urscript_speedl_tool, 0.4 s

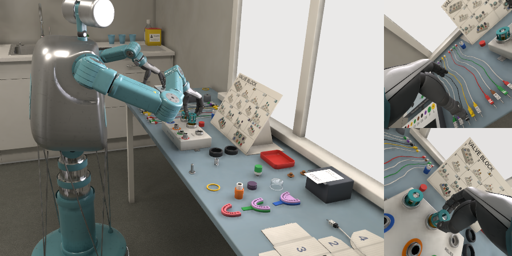R 23 595 1744, 0 100 0, 90 0 44, 33, tips 15 21 125, 24 68 126, 7 69 126. L -188 551 2031, 0 100 0, -93 0 -37, 96, tips 15 12 123, 21 -106 124, 4 -106 125. Base. Camera 716, 1 36 93, 100 -3 0

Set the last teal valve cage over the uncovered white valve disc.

speedl(in_tool([0.000, 0.000, 0.040, 0.00, 0.00, 0.00]), a=5) # right
rq_move(207) # right
set_thumb([0.000, 0.000, 0.000]) # right
set_index([0.000, 0.000, 0.000]) # right
set_middle([0.000, 0.000, 0.000]) # right
speedl(in_tool([0.000, 0.000, 0.000, 0.00, 0.00, 0.00]), a=5) # left
rq_move(0) # left
set_thumb([0.000, 0.000, 0.000]) # left
set_index([0.000, 0.000, 0.000]) # left
set_middle([0.000, 0.000, 0.000]) # left
set_base([0.000, 0.000, 0.000])
